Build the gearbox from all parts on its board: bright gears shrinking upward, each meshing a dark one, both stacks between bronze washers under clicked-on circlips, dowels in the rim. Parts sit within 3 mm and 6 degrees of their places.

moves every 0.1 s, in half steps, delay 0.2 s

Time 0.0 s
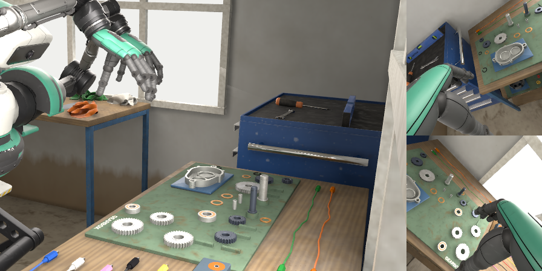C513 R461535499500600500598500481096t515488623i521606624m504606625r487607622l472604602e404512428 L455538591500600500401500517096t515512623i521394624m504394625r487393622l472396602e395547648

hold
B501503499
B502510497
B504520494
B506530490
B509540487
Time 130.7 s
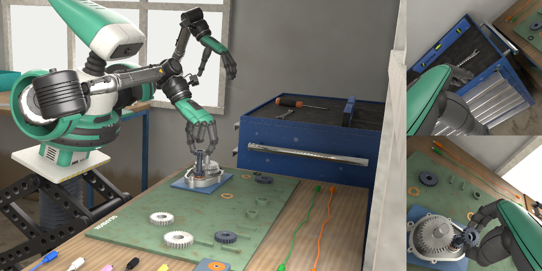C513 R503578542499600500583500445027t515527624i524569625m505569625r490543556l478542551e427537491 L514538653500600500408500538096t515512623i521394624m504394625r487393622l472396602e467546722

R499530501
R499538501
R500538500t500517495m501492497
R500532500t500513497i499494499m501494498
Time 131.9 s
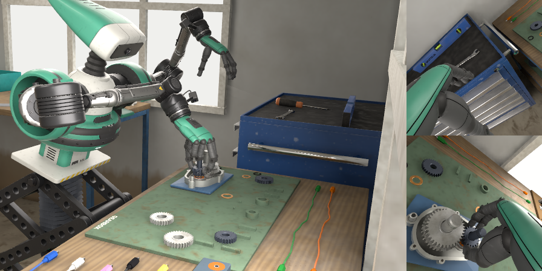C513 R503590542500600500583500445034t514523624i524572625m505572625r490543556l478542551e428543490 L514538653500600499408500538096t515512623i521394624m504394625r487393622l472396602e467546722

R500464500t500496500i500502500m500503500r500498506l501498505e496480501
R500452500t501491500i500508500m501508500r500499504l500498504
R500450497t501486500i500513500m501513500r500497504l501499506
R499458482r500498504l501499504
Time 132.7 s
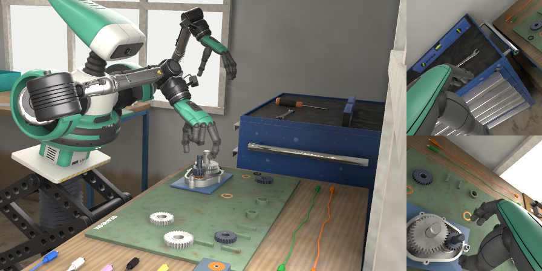C513 R503578537500600500583500444064t515507624i524586625m507586625r490539564l479539559e425539489 L514538653500600499408500538096t515512623i521394624m504394625r487393622l472396602e467546722

R488516392500512500500e433518476
R488520389500514500500e437520480
R488522389500514500500e445522486
R489524391500516500500e446520488
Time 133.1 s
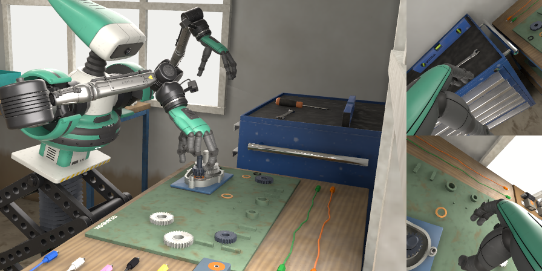C513 R500580516499600500579500438065t515507624i524586625m507586625r490540566l478539560e412542484 L514538653500600499408500538096t515512623i521394624m504394625r487393622l472396602e468546722

R489524391500516500500
R488524389500516500500
R488524389500514500500
R489522391499514499500
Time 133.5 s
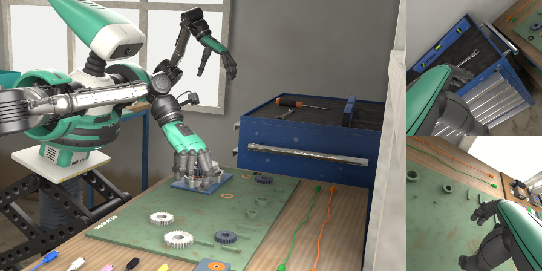C513 R498585493499600501571501430065t515507624i524586625m507586625r490540566l478539560e401547481 L514538653500600499408500538096t515512623i521394624m504394625r487393622l472396602e467546722

R488522392499512499500
R489516399499510499500
R490512409500508500500
R494506431500506500500
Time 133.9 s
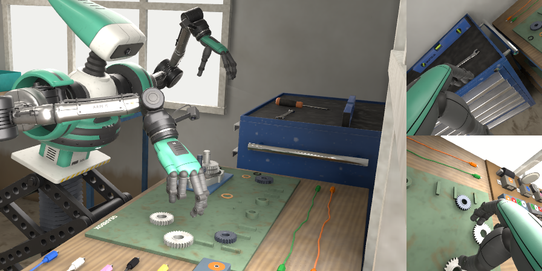C513 R495590471499600501565501424065t515507624i524586625m507586625r490540566l478539560e395550481 L514538653500600499408500538096t515512623i521394624m504394625r487393622l472396602e467546722

R495504452e497496500
R498502477499502499500
R499498493
hold
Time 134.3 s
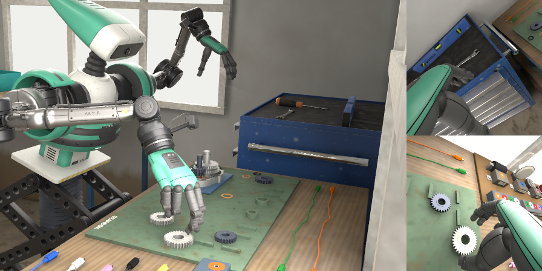C513 R494591458499600501562502422065t515507624i524586625m507586625r490540566l478539560e394551480 L514538653500600500408500538096t515512623i521394624m504394625r487393622l472396602e467546722

hold
R499516501
R497530500
R497534500
R499526501
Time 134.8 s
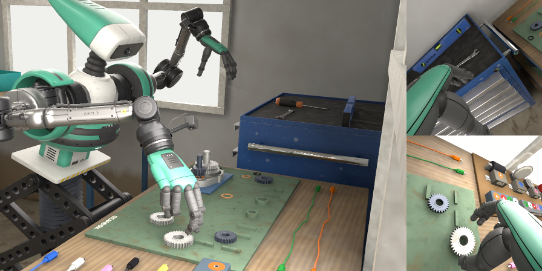C513 R494592458500600501562501422065t515507624i524586625m507586625r490540566l478539560e393551480 L514538653500600499408500538096t515512623i521394624m504394625r487393622l472396602e467546722

R499522501
R500520500
R500514500
R500510500t500504500i500496500m500497500
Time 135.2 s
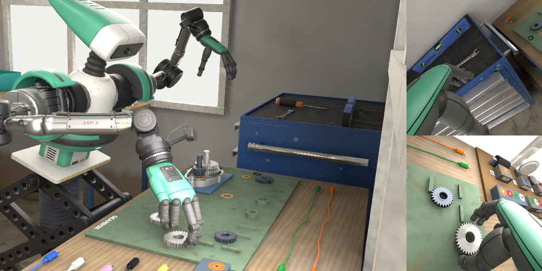C513 R494598458500600501562501422065t515507624i524586625m507586625r490540566l478539560e392552480 L514538653500600499408500538096t515512623i521394624m504394625r487393622l472396602e467546722

R499506501t500510500i500491500m500492500
R499504501t500513500i500487500m500488500
Rt500506501i500497501m500492501
Rt500507500i499498500m500499500r500500499l500500499
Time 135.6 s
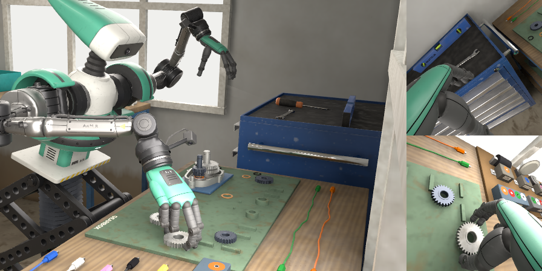C513 R494599457500600500562500422058t515511624i524583625m506584625r490540566l478539560e392553480 L513538653500600499408500538096t515512623i521394624m504394625r487393622l472396602e467546722

Rt501517498i499494499m500496499r500500497l501500497
Rt501523496i499490499m500492498
Ri499490499m500491498r500500497l501501497
R500500500t502523495i499486498m500487497r500500497l501501497
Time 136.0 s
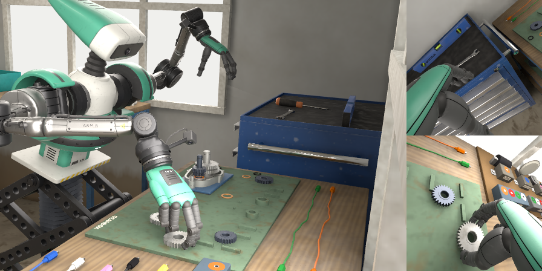C513 R494599458500600500562500422049t515516625i524579625m506580625r490540564l479539558e392553480 L513538653500600499408500538096t515512623i521394624m504394625r487393622l472396602e467546722

R500494500
R499482501r500500497l500500498
R500470506
R502464523r500501497l500500498
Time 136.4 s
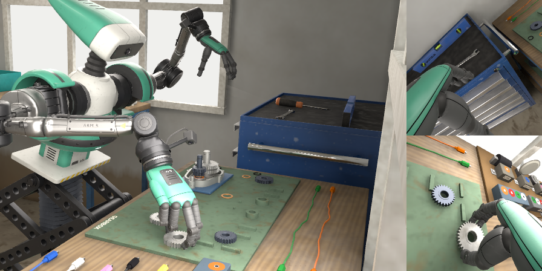C513 R494599458500600501562501422048t515516624i525579625m506580625r490540560l479540555e392553480 L514538653500600500408500538096t515512623i521394624m504394625r487393622l472396602e467546722

R506460544500498500500
R512458567500496500500
R513458585499496501500r500501499l500501499e517484500
R514462595499496501500e524480502
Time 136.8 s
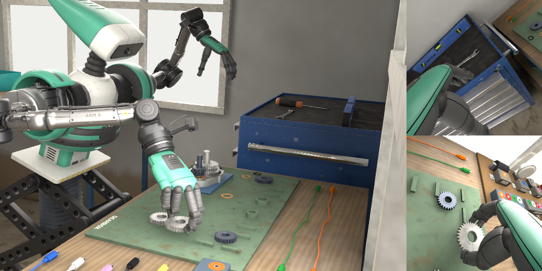C513 R495592463500600501563501422048t515516624i525578625m506580625r490541557l479540553e393551480 L514538653500600500408500538096t515512623i521394624m504394625r487393622l472396602e467546722

R512462599500494500500e531480503
R514466601501494501500t502524495r499501499l500501499e534480503
R514468601501492501500e538480505
R515470602500492500500
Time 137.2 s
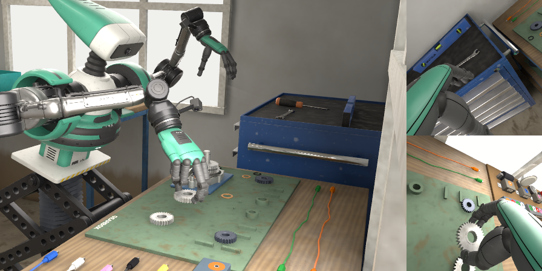C513 R497584483500600500565500424048t515516624i525578625m506580625r490542557l478541552e398548481 L514538653500600500408500538096t515512623i521394624m504394625r487393622l472396602e467546722

R515470602500492500500
R514472604500492500500
R514474604500492500500
R515476602500494500500e559472521
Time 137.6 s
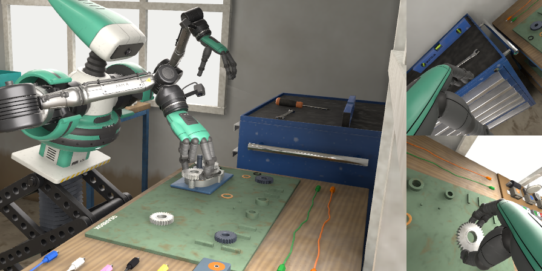C513 R501578504500600500569500428048t515516624i525578625m506580625r490542556l478542551e407544482 L514538653500600500408500538096t515512623i521394624m504394625r487393622l472396602e467546722

R517478604501494501500e562466527
R515478605500494500500
R514482604500494500500
R514484595501494499500
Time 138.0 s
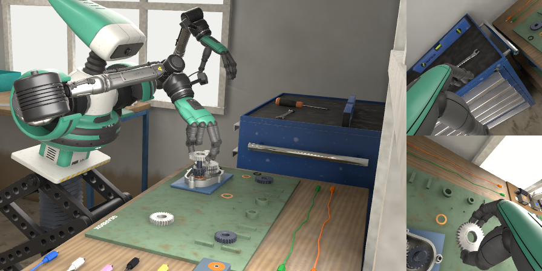C513 R504574525500600500573500431048t515516624i525578625m506580625r490542556l478542551e419539487 L514538653500600500408500538096t515512623i521394624m504394625r487393622l472396602e467546722

R511488581
R509492561500496500500
R505496543e526486522
R502498523
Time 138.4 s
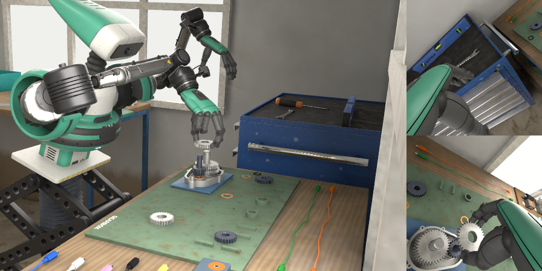C513 R507571543500600500575500433048t515516624i525578625m506580625r490542556l478542551e432535494 L514538653500600500408500538096t515512623i521394624m504394625r487393622l472396602e467546722

hold
R500498500
hold
R500498503
R501504516500502500500
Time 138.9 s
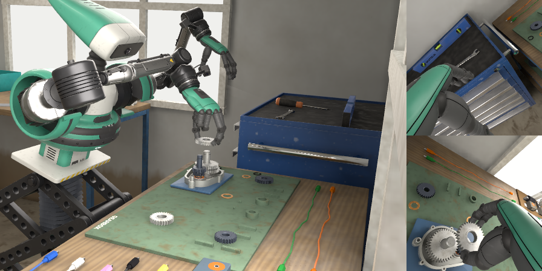C513 R507571547500600499575500434048t515516624i525578625m506580625r490542556l478542551e435533497 L514538653500600500408500538096t515512623i521394624m504394625r487393622l472396602e467546722

R504510530
R505522531500502500500
R504530524
R501528513
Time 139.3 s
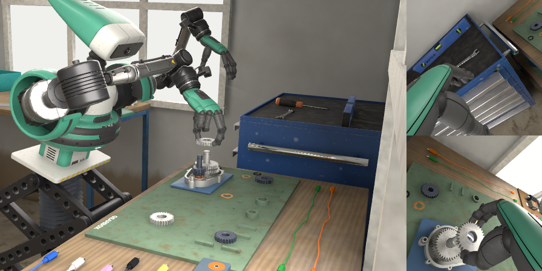C513 R508572551500600500575500434048t515516624i525578625m506580625r490542556l478542551e438533499 L514538653500600500408500538096t515512623i521394624m504394625r487393622l472396602e467546722

R500522503
R500516500
R500516500
R500520500
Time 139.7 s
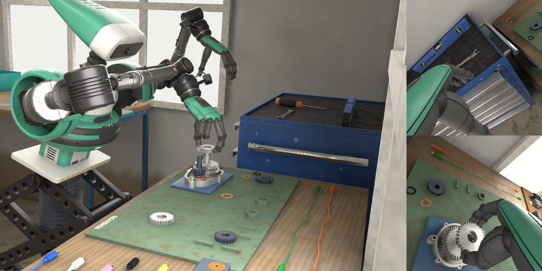C513 R509578553500600500574500433048t515516624i525578625m506580625r490542556l478542551e440535500 L514538653500600500408500538096t515512623i521394624m504394625r487393622l472396602e467546722

R499528499
R499530499e501508499
R500528500t502518497i498491499m500491499r500501500e501506499
R500518500t501506500i499497500m500497500e503502503
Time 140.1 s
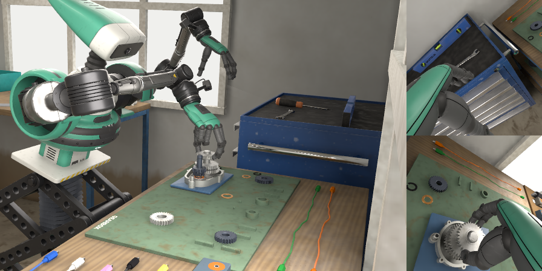C513 R508583554500600500575500433048t515516624i525578625m506579625r490542556l478542551e441537500 L514538653500600499408500538096t515512623i521394624m504394625r487393622l472396602e467546722

R500508500t500499500i500501500m500501500r500499500
Rr500499500
Rt500499500i500502500m500502500
Rt500498500i500502500m500502500
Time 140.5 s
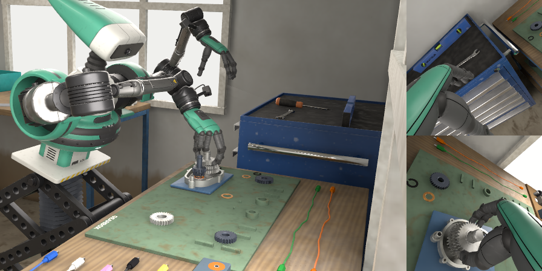C513 R509586554500600499575499433051t516514625i525580626m506581625r490542556l478542551e441538500 L514538653500600499408500538096t515512623i521394624m504394625r487393622l472396602e467546722

Rt500494500i500505500m500505500r500500501l500499501
Rm500504500r500498503
Rt500497500i499502500m500501500r500499506l501498505
R499492501t500505500i499495500m500495500r500499509l501498508
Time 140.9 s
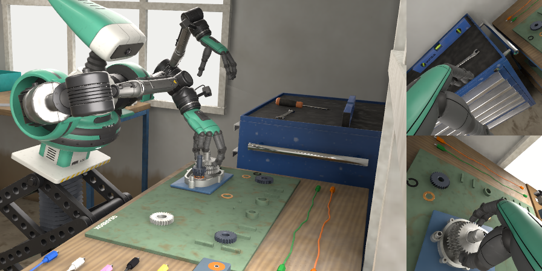C513 R509587553500600500574500433061t515509625i525584626m506585625r490541557l478541552e441538500 L514538653500600499408500538096t515512623i521394624m504394625r487393622l472396602e467546722

R500476500t500505500i499495500
R500460494i500496500m500496500
R500450483t500502500
R502452465t500511499i500495499m500495499r500500498l501501499
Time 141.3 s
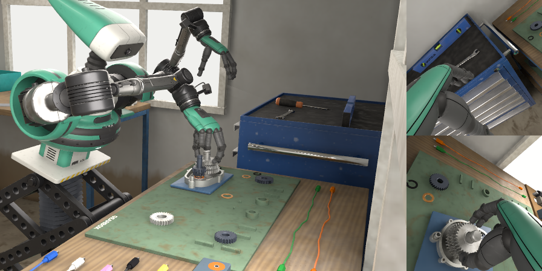C513 R509583553500600500574500433053t516513625i524580626m506580625r490540566l478539559e440537500 L514538653500600499408500538096t515512623i521394624m504394625r487393622l472396602e467546722

R507462438t499500500i500499500m500499500r500501500l501500500
R509476414t499498500i500501500r500500501
R510490398r500500501e447510462
R510500393t500499500m500501500e445514464
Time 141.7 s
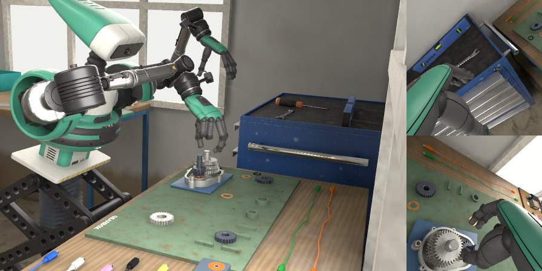C513 R509575544500600500574500433046t515517625i524578625m506578625r490540566l479539559e436535497 L514538653500600499408500538096t515512623i521394624m504394625r487393622l472396602e467546722

R510508390500502500500e447514468
R510516390
R512518391
R510522393
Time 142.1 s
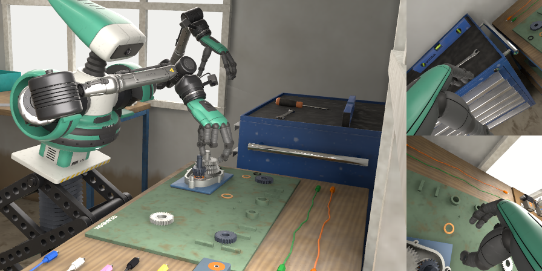C513 R511576522499600500574500433050t515514625i524579625m506579625r490540566l479539560e425538490 L514538653500600499408500538096t515512623i521394624m504394625r487393622l472396602e467546722

R510524393
R510524393
R510526393e476516490
R512528394e479510493
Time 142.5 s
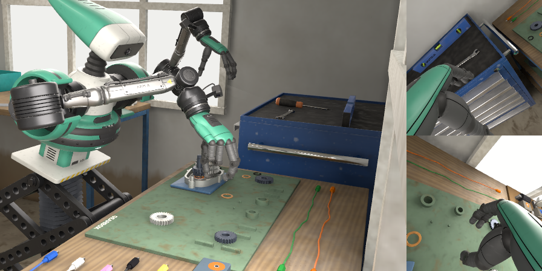C513 R514580500499600500574501433050t515514625i524579625m506579625r490540566l479539560e417543485 L514538653500600499408500538096t515512623i521394624m504394625r487393622l472396602e467546722

R510530396501502499500
R510528398
R509528408
R508524422
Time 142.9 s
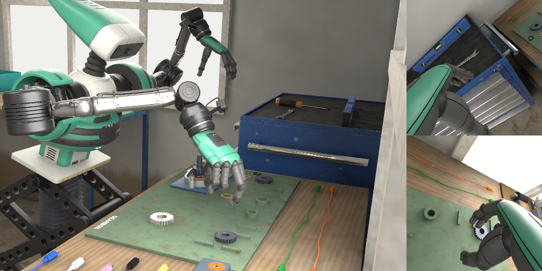C513 R516586478499600501574501432050t515514625i524579625m506579625r490540566l479539560e413546483 L514538653500600499408500538096t515512623i521394624m504394625r487393622l472396602e467546722

R507518444
R505510465
R502502484
R501500496
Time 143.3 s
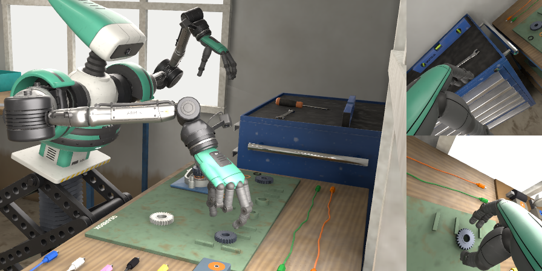C513 R517591463499600501574501432050t515514625i524579625m506579625r490540566l479539560e414549483 L514538653500600499408500538096t515512623i521394624m504394625r487393622l472396602e467546722

R500500500
hold
R499504501
R499518501
R497530500
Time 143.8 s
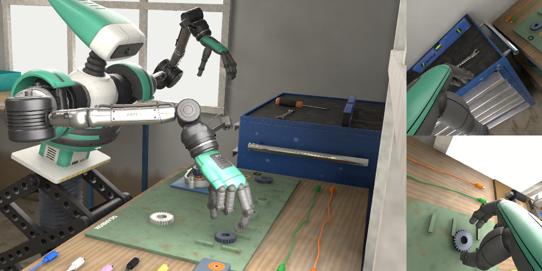C513 R517591462500600501573501432050t515514625i524579625m506579625r490540566l479539560e414549483 L514538653500600499408500538096t515512623i521394624m504394625r487393622l472396602e467546722

R497532500
R500526500
R501522501e503502500
R500518500e503498500
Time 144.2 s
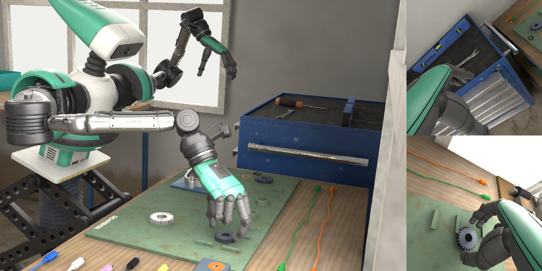C513 R517597462500600501573501432050t515514625i524579625m506579625r490540566l479539560e413552483 L514538653500600500408500538096t515512623i521394624m504394625r487393622l472396602e467546722

R500512500
R499510501t500505500i500496500m500496500
R499508501t500511500i500490500m500491500
R500506500t500512500i500488500m500489500
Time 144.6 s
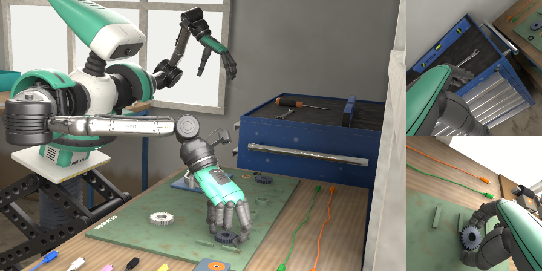C513 R517599462500600500573500432050t515514625i524579625m506579625r490540566l479539560e414551483 L513538653500600499408500538096t515512623i521394624m504394625r487393622l472396602e467546722

Rt501503499i500499500m500501500
Rt501510498i499498499m500498499r500500498l500501499
Rt502518496i499496499m500495498r500500497l500500497
R499506499t502520496i499494499m500492498r500500497
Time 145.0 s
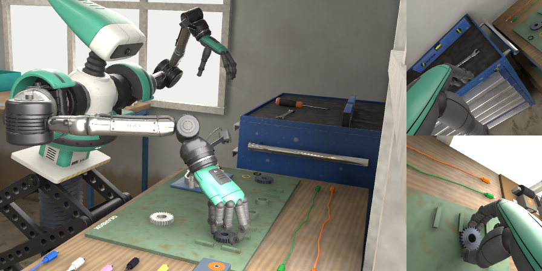C513 R517599462500600501574501432038t514519625i524570625m506573625r490540566l479539560e414551483 L513538653500600499408500538096t515512623i521394624m504394625r487393622l472396602e467546722

R499504499i499492499m500491498r500500497l501500497
R499500499m499490497r500500497
R499492499r500500497l501501498
R497478500i499492498r500500497l500500498
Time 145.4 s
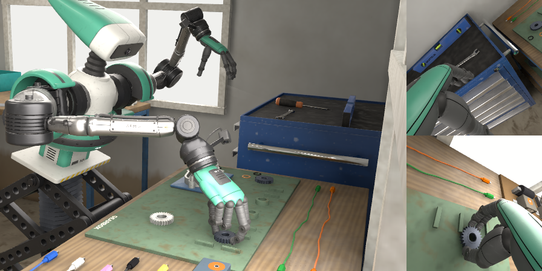C513 R517599462500600501574500432034t515522624i524570625m507572625r490540562l479539556e414551483 L513538653500600499408500538096t515512623i521394624m504394625r487393622l472396602e467546722

R498466510
R495460530t501518496m500491498r500501497l500500498
R492460555499498501500
R486460580
